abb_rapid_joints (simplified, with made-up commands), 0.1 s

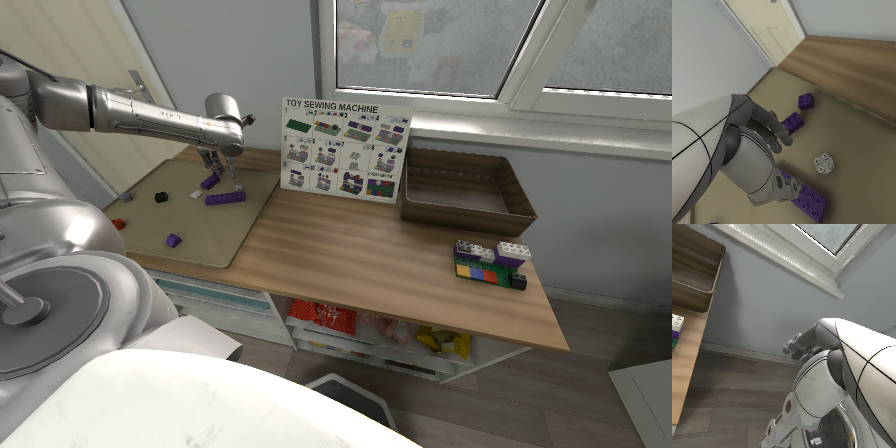R joints 36 125 -38 118 -84 48 -140, 463 -469 248, 0 0 -100, 97 -26 0, 104, tips 9 -10 133, 25 112 135, 7 113 135, -11 113 131. L joints 88 92 -110 109 66 -80 128, 548 618 98, -1 -1 -100, -3 -100 1, 42, tips 14 -22 134, 26 -80 135, 6 -80 135, -11 -44 71. Torso joints 637. Base. Head 24 48. Camera 125 32 534, 61 27 -74, 41 -91 0
T_ROB_R: MoveAbsJ [36.1,124.6,-37.6,117.7,-84.1,47.6,-140.3], v10, fine, tool0;
T_ROB_R: g_MoveTo 103.7;
T_ROB_R: Set_thumb [8.8,-10.0,133.1];
T_ROB_R: Set_index [24.9,112.3,134.9];
T_ROB_R: Set_middle [6.5,112.7,135.3];
T_ROB_R: Set_ring [-11.4,113.1,131.3];
T_ROB_L: MoveAbsJ [87.5,92.2,-109.9,109.0,65.8,-80.3,127.9], v10, fine, tool0;
T_ROB_L: g_MoveTo 41.9;
T_ROB_L: Set_thumb [13.8,-21.5,134.1];
T_ROB_L: Set_index [26.0,-79.6,135.4];
T_ROB_L: Set_middle [6.3,-79.6,135.2];
T_ROB_L: Set_ring [-10.8,-43.5,71.0];
Set_torso [637.0];
Set_base [0.0,0.0,0.0];
Set_head [24.0,48.0];

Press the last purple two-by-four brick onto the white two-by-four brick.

T_ROB_R: MoveAbsJ [36.1,124.6,-37.6,117.7,-84.1,47.7,-140.3], v10, fine, tool0;
T_ROB_L: MoveAbsJ [85.4,93.6,-109.3,102.4,66.5,-77.4,123.7], v400, fine, tool0;
T_ROB_L: g_MoveTo 41.7;
T_ROB_L: Set_thumb [14.2,-21.5,134.2];
T_ROB_L: Set_middle [6.3,-79.8,135.3];
T_ROB_L: Set_ring [-10.8,-43.1,70.4];
